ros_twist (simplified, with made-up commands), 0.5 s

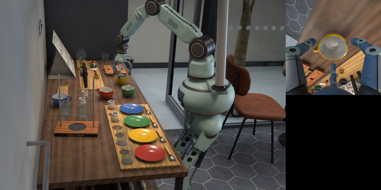R 429 -363 79, 0 0 -100, 96 29 0, 103, tips 0 -59 147, 52 30 147, -52 30 147. Base. Camera 499 1905 834, -9 -92 -37, -100 8 5

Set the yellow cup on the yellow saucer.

twist: {linear: {x: 0.002, y: 0.001, z: -0.051}, angular: {x: 0.01, y: -0.01, z: 0.00}}
gripper: {position: 0.078}
thumb: {thumb_x: 0.000, thumb_y: 0.025, thumb_z: 0.000}
index: {index_x: -0.024, index_y: -0.015, index_z: 0.000}
middle: {middle_x: 0.026, middle_y: -0.015, middle_z: 0.000}
cmd_vel: {linear: {x: 0.000, y: 0.000}, angular: {z: 0.000}}
